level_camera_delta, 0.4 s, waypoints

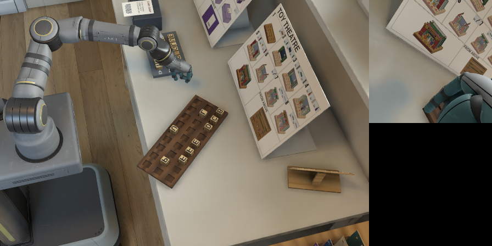R 27 1193 952, 0 100 1, 97 0 -23, 15, tips 13 20 104, 13 58 106, 6 37 62. Base. Camera 1255, 3 84 54, 100 -3 0

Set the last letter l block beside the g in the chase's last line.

R559505403499533500500t499501500i500500500m500499499 B500500500
